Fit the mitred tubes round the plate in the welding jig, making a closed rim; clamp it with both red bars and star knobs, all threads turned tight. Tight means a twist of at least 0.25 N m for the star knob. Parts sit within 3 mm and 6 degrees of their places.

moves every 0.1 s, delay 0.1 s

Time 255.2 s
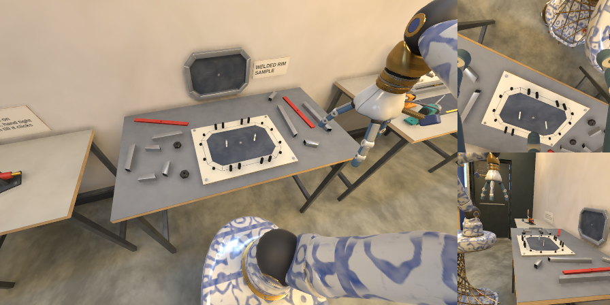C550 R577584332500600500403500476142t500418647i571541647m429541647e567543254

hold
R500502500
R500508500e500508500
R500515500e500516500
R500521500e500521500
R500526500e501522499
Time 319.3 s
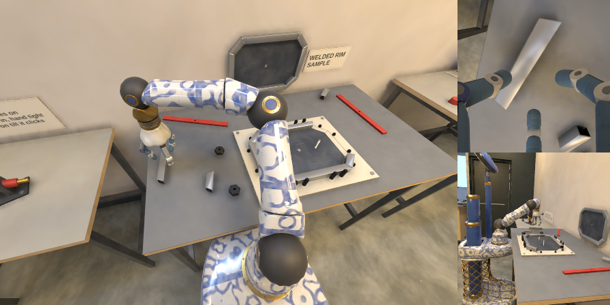C550 R438623348499600500599501514056t500464647i531518647m469518646e519566337

Rt500512500i489494500m510494500
Rt500512500i489494500m510494500
Rt500511500i490494500m510494500
Rt500504499i496497498m504498499
Rt500502500i498499500m501499500
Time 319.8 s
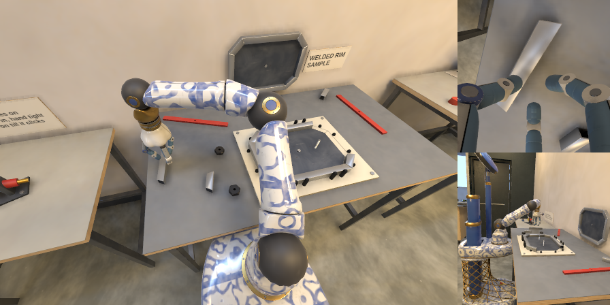C550 R437624348498600500599502513029t500478647i519511647m480512647e519568338

Rt500501500i499499500m500499500
Rt500504499i495497499m505497499
Rt500501500i499499500m501500500
Rt500501500i499499500m501500500
Rt500504499i496498498m504498498
Rt500501500i499500500m500499500
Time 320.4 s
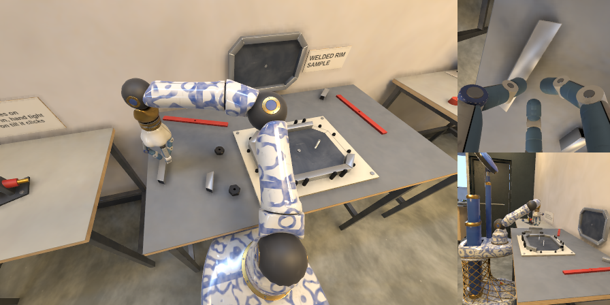C550 R437624348498600500599502513020t500482646i515508646m484509646e519567338

R501500501t500499501i501501501m500500501 B500500501
R503500502500501500500 B500500504
R505500504500502500500 B500500507
R507500506500502500500 B500500509
R509500508500502500500 B500500512
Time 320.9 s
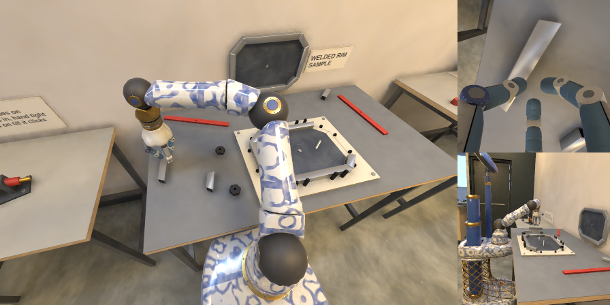C550 R438624349498600500599502512020t500482647i515509647m484509647e520567338

R510500509500503500500 B500500515
R511499510500503500500 B500500517
R513499511500504500500 B500500518
R514500512500504500500 B500500520
R515500512500504500500e512502501 B500500522
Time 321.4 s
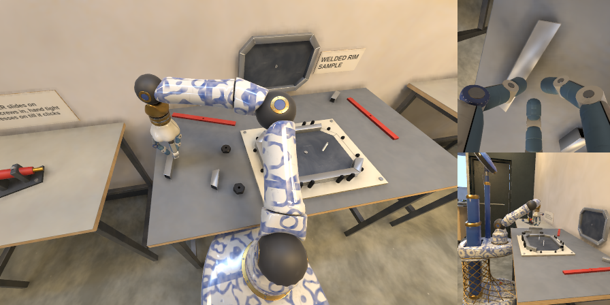C550 R444624354498600500600502506020t500482647i515509647m484509647e525567338

R516500512500505500500e513503501 B500500523
R518500513500505500500 B500500523
R518500513500505499500 B500500524
R517499512500505499500 B500500524
R517500511501504500500 B500500523
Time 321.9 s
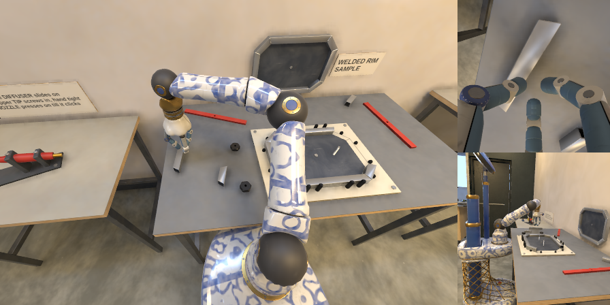C550 R452624360498600500600502499020t500482647i515509647m484509647e531567338

R517500511501504500500 B500500522
R517500510500504500500 B500500521
R515500509500504500500e511503500 B500500520
R514499508500504500500 B500500518
R512500507500503500500 B500500516
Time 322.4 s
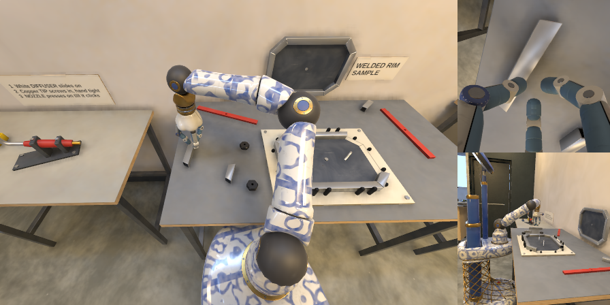C550 R461624366498600500599502490020t500482647i515509647m484509647e538567337

R510500506500502500500 B500500514
R509500505500502499500 B500500511
R507499503 B500500508
R504500501500501500500 B500500505
R502500501
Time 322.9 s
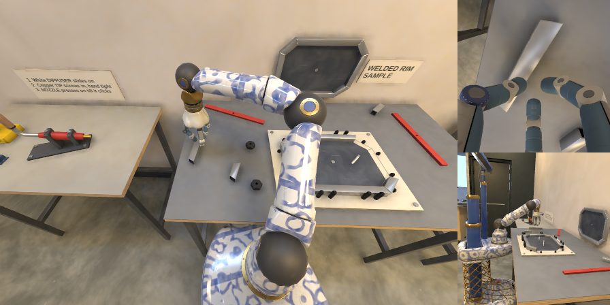C550 R466624369499600500599501486020t500482647i515509647m484509647e542567336

hold
hold
hold
R496501502500501499500t500496500i504502500m497501500
R492503503500502499500t500490500i508505500m492504500e488496500
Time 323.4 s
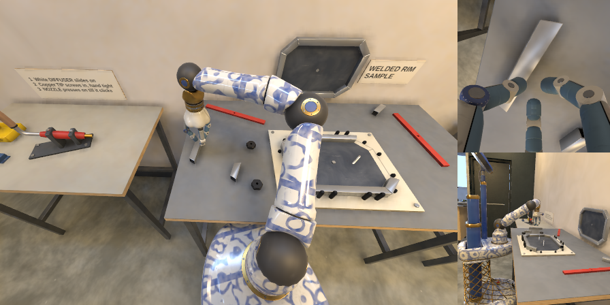C550 R467624369498600500599502485021t500482647i515509647m484509647e542567336

R491506503t500486500i513507500m488507500e488494498
R494507502500501500500t500486500i513507500m487508500e492495498
hold
Rm495503500
R500500500500500500500
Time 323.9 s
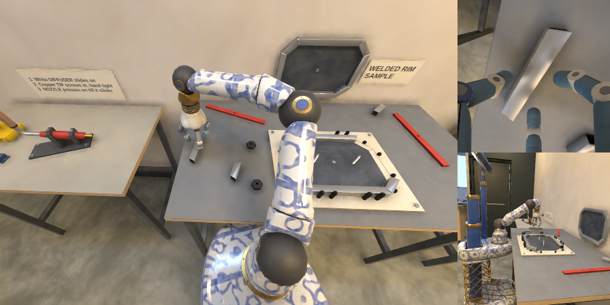C550 R464627371499600500599500483054t500465647i530517647m470517647e538565336

R500500500
R500501500t500504500i497498500m503498500
R500507499500499500500t500510500i492496500m508495500
R500515498500498500500t500513500i489494500m511494500
R500519498t500513500i489494500m511494500
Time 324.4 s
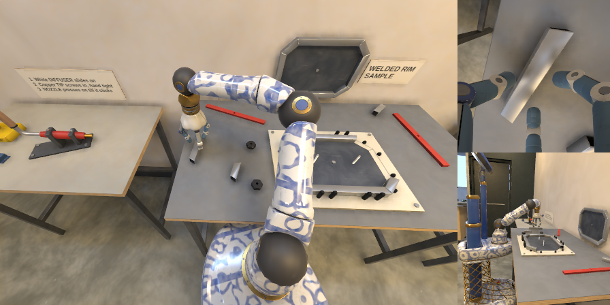C550 R464629370500600500599500484045t500471647i527515647m473515647e538566336

R501518499t500507500i493496500m507496500
R500511500t500501499i495497499m505497499
Rt500506498i498497499m502497499
R500501500t500510496i495495497m505495497
Rt500513495i492492495m508492495
Rt500513495m509492495
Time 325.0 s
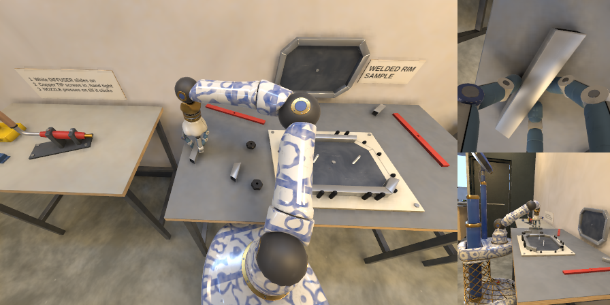C550 R464635370500600500599500485029t500476648i518513647m482513647e538568337

Ri493491496m507492496
Rt500512496
R500499500i492492496m507493496
R500493500
R501484500
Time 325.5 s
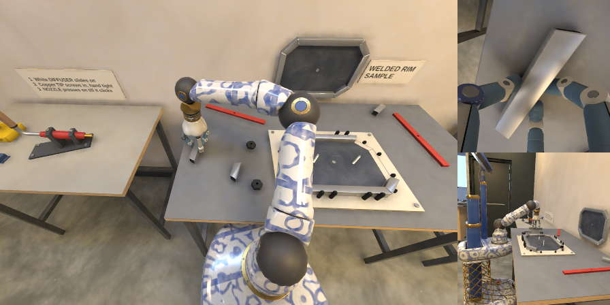C550 R464634370500600500599500485026t500476648i515512645m485512645e539568337

R505470499t500512495i495493497m505492497e502491493
R512459498e507485487
R531460496500499500500e520475475
R550468494
R562480492500499500500
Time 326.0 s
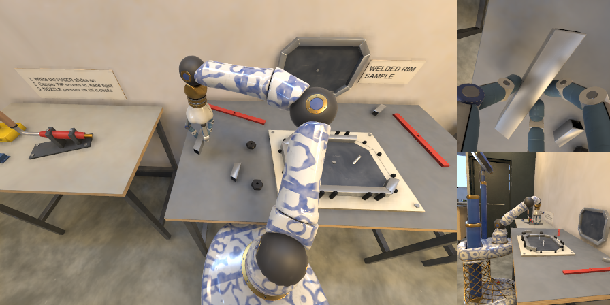C550 R473618369499600500599501486025t500476648i514512645m486512645e543561331

R565490492e550495469
R566496491499499500500e549502470
R567498491499498500500e547506469
R567499491e545508468
R567500492499499500500e542511467
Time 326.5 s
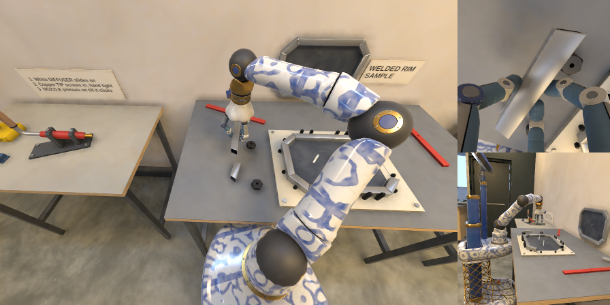C550 R507613365498600501599502488025t500476648i514512645m486512645e568557314

R567500492499499500500e538513467
R568500492e535515466
R567500491499499499500e530515467
R566501492499498499500e526516469
R567500492500498500500e523517470
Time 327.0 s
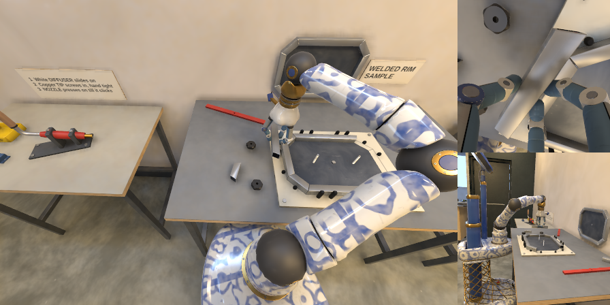C550 R542614360498600500599502490025t500476648i514512645m486512645e587565296

R567500492
R567500491500499500500e510503469
R566500491e508503474
R568500491499499499500e504500477
R568501492500499499500e502500483
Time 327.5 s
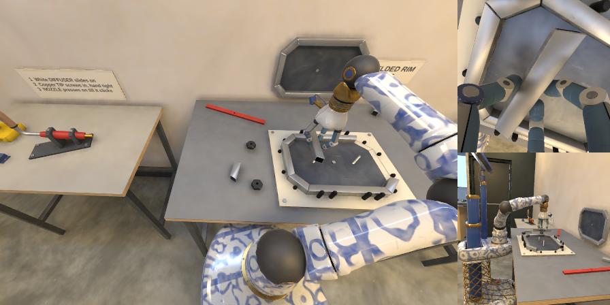C550 R577614356496600501600504492025t500476648i514512645m486512645e596570280

R567500492500499499500e501500488
R567500492500499500500e500499493
R567500492500498499500e502503499
R567501492
R566504492500499499500e503507511
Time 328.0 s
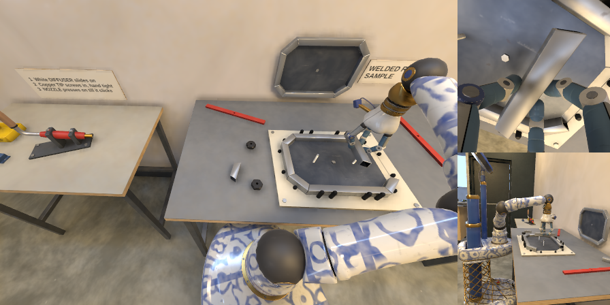C550 R612614352496600500600504494025t500476648i514512645m486512645e597571274

R566506492500499500500e502507517
R559510493500499499500
R548515494
R529517497
R512516499
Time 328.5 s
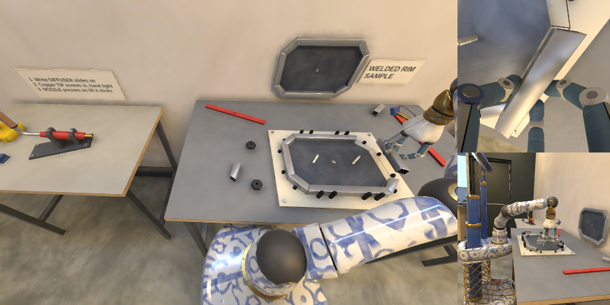C550 R640618349495600501600505496025t500476648i514512645m486512645e599577283

R503510500500499499500
R501503500
hold
hold
hold
R499501502
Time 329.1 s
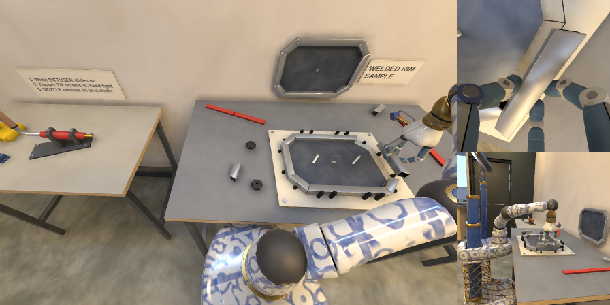C550 R643623348496600501600504496025t500476648i514512645m486512645e600579283

R499502503500500501500
R500503503
R500504503500500502500
R499504502
R499504501
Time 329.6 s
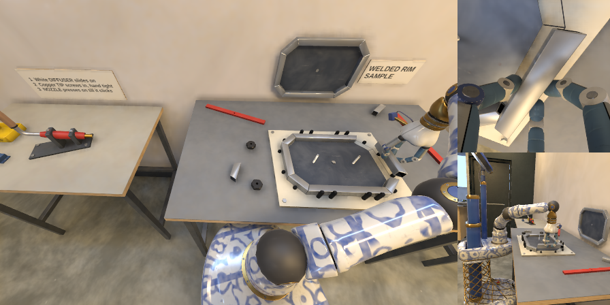C550 R643625350494600501600506496025t500476648i514512645m486512645e601580285

R499504499
R500505499
R499505499
R497504499
R497503499
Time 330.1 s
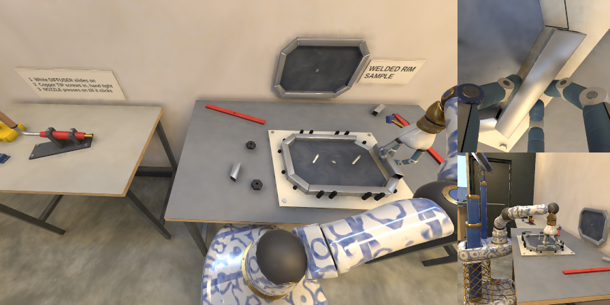C550 R642628349494600501600506496025t500476648i514512645m486512645e601581283

R497504499
R498504499
R499504500
R500505500
R499505500
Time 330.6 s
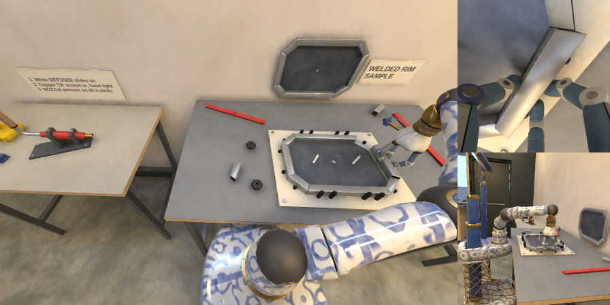C550 R641630349494600501600506496025t500476648i514512645m486512645e602582282

R500505499
R500504500
R500502500
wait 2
Rt500506498i498496499m502497499
Rt500500501i500500501m500500501
Rt500499500i501500500m499500500
R500499500t500499500i502501500m498501500
R500494500t500498499i503501500m497501500
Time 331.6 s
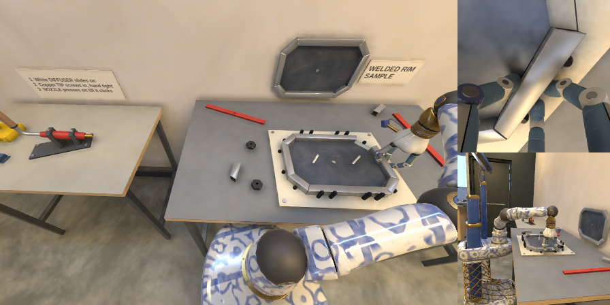C550 R641632349494600501600506496026t500475648i514513646m487513645e602583281

R498487500t500498499i503501500m497501500
R490476500t500493499i509503501m491503501
R480469499500501500500t500490499i514505501m486505501
R461473498500502499500t500492499i513504501m487504501
R445483497500503499500t500496499
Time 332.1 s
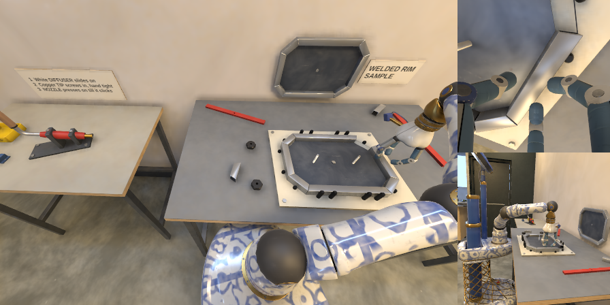C550 R637623349494600501600506496042t500467647i522516646m478516646e600578280

R436491496500503500500m496501500
R435496496500503501500i502500500m498500500
R434498496499503501500t500501500
R434499496499504501500e486482486
R433500496500504501500e487483489
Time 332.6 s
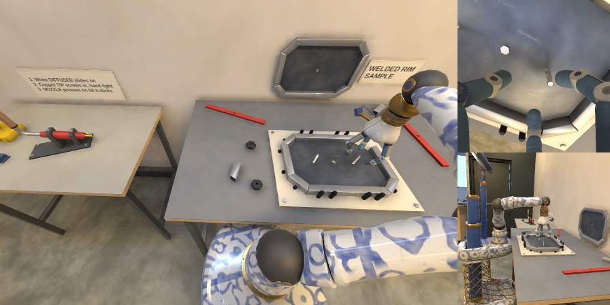C550 R606618347496600501599504491056t500463646i531518647m469518646e594565267

R435500496500503501500e486484493
R435500497500503501500e485483497
R434500497500504501500e484483501
R434499497500504501500e483482504
R434499497500503500500e482483508
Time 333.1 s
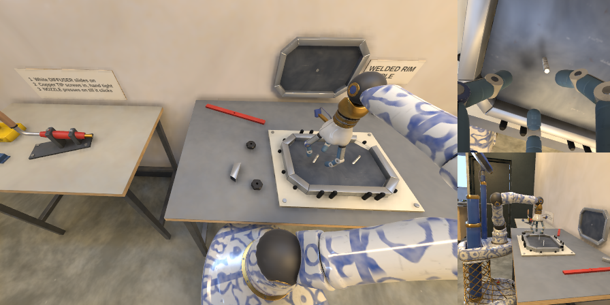C550 R571618345497600500599503484056t500464646i531518647m469518646e585555264

R434500497500503500500e480483511
R433500497500503501500e478482513
R433500497500503501500e476481516
R434500497500503501500e473482517
R434503497500503501500e468482519
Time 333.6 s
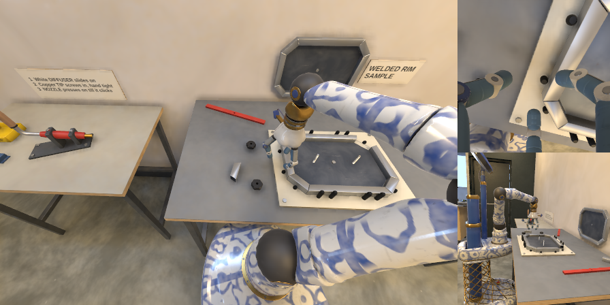C550 R536618343499600500598501478056t500464646i531518647m469518646e573545270

R435507497500503501500e465483519
R442512497501503501500e464484517
R454516498501503501500e466487514
R472516499e476492510
R487514500e488497506
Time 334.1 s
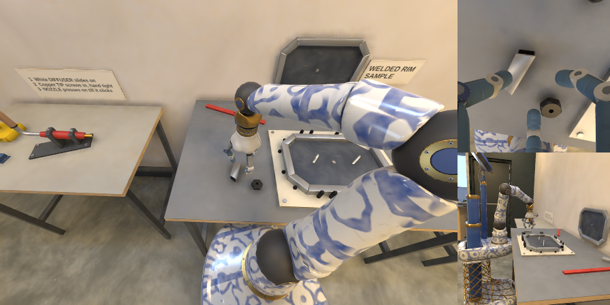C550 R508622341500600500596500473056t500464646i531518647m469518646e554536280

R497508500
R499503501
hold
hold
R500506498t500502500i497498500m502499500
